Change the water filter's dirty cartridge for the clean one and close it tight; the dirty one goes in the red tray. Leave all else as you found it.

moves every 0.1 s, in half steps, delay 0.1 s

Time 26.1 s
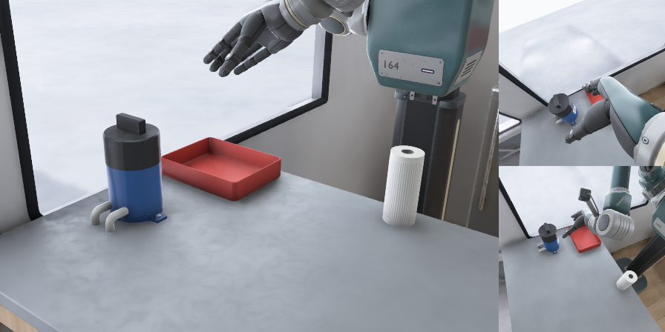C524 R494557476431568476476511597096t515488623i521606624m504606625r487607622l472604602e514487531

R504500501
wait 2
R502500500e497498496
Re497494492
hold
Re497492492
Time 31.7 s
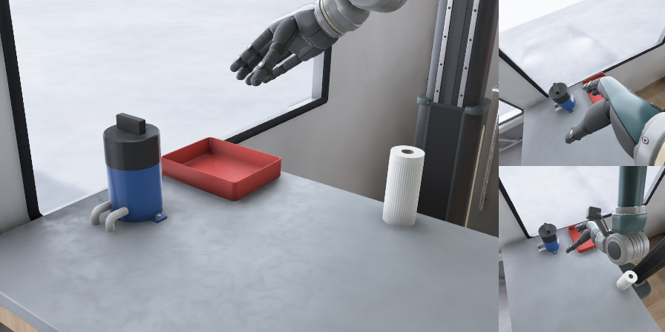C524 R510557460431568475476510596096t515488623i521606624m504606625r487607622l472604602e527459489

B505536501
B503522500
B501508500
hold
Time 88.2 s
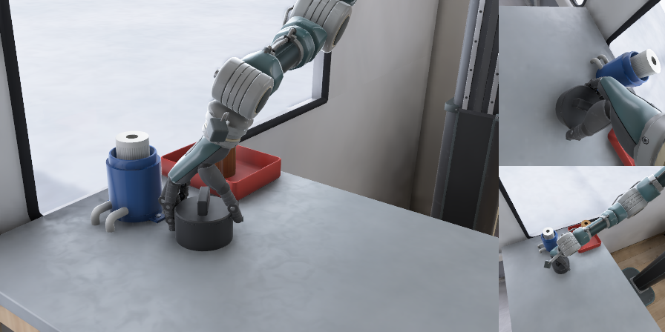C524 R489614456522597496404522518090t515495624i521600625m504599625r487592622l472594607e539547529

Ri499474502
Rt501537501m501484500
hold
R502488502500492500500
R502470500500482500500
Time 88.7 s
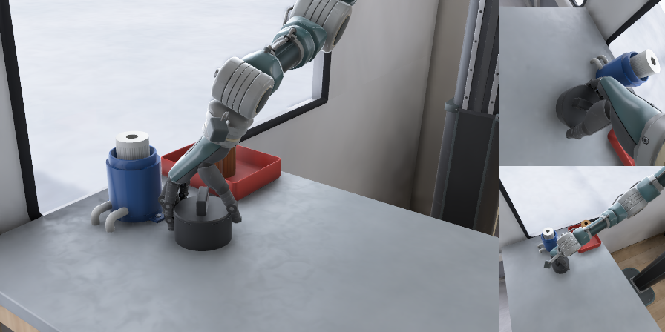C524 R489613456522597497404522516090t515495625i521601625m504599625r487593621l472594607e539547529

R502446498498466500500
R502430498498450500500
R502422500500438500500
R502424498500432500500e454478540
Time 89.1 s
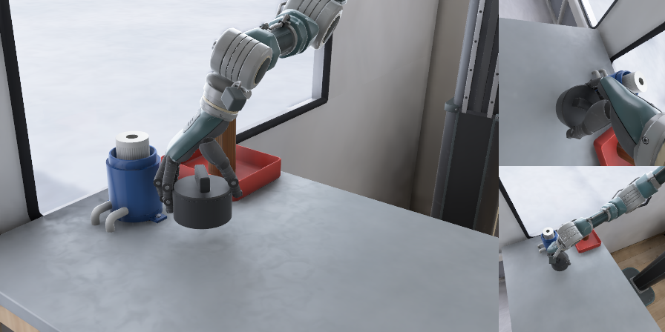C524 R489600456522598504404522482090t515495625i521601625m504599625r487593621l472594607e534546537

R502428498500428500500e450472539
R500430500500426500500
R496432501498424500500
R494434503498424500500
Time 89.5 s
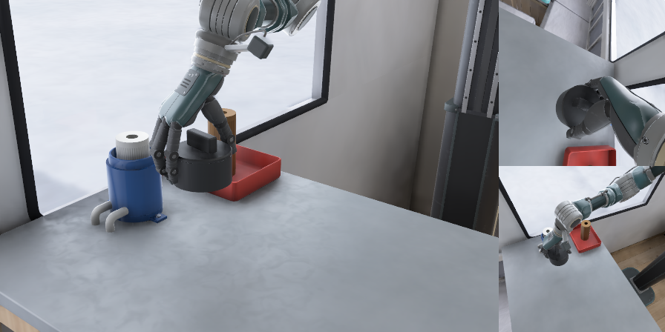C524 R488585457516598515428522435090t515495625i521601625m504599625r487593621l472594607e524540545

R489438508500424500500
R484440511500424500500t502536501i499472502m500483500
R475450518500424498500
R467460524500424498500
